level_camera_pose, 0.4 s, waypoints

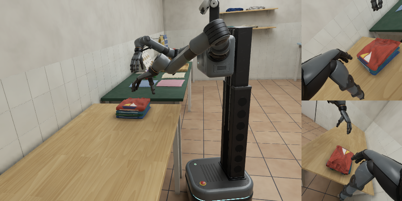R -110 324 1676, 4 100 -5, -37 -4 -93, 96, tips 17 -13 122, 29 106 123, 6 107 124, -18 107 121. L -65 376 1276, -12 99 6, 90 13 -42, 96, tips 17 13 122, 29 -106 123, 6 -108 125, -18 -107 121. Base. Camera 586, -2 33 94, 100 7 0
R472581669504600495463496407096t500500500i500500500m500500500r500500500 L484594569488599506590513458096t500500500i500500500m500500500r500500500 B500500500

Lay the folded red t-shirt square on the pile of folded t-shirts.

done
